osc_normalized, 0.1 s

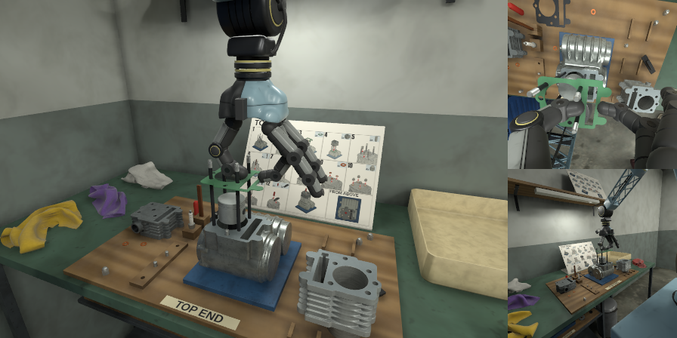R 631 -173 242, 1 0 -100, 17 -99 0, 19, tips 0 -25 158, 30 117 163, 0 18 160, -30 117 163. Base. Camera 204 -407 442, 82 45 -35, 48 -88 -1

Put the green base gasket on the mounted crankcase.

[-0.004, 0.003, -0.061, 0.000, 0.000, 0.000, 0.94, 0.000, 0.000, 0.000, 0.000, 0.000, 0.000, 0.000, 0.000, 0.000, 0.000, 0.000, 0.000, 0.000, 0.000, 0.000]
